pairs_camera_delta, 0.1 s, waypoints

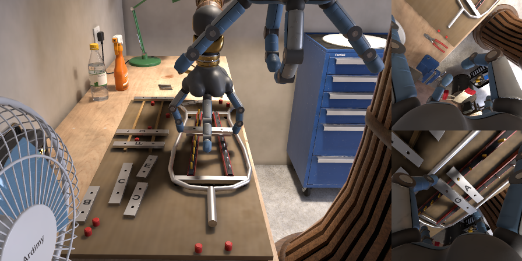R 29 -9 972, -1 89 45, 100 1 -1, 131, tips 0 -71 178, 146 0 158, 0 80 180, -146 0 158. L 125 -84 534, 0 90 44, 1 -44 90, 36, tips 0 28 163, 146 0 158, 0 -28 163, -146 0 157. Base. Camera 499, 0 -90 -44

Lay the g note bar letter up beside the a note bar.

R: position x=+2 y=+3 z=-1 rotation rx=+0.3 ry=+0.5 rz=-0.8 grip=-14 thumb thumb_x=+0 thumb_y=+18 thumb_z=-2 index index_x=+1 index_y=+0 index_z=+0 middle middle_x=+0 middle_y=-24 middle_z=-1 ring ring_x=+0 ring_y=-1 ring_z=-1 | L: position x=+0 y=+0 z=+0 rotation rx=-0.1 ry=+0.0 rz=+0.1 grip=+1 index index_x=+0 index_y=+0 index_z=-1 middle middle_x=+0 middle_y=-1 middle_z=+0 ring ring_x=+0 ring_y=+0 ring_z=+0 | base forward=+0 left=+0 turn_left=+0.0
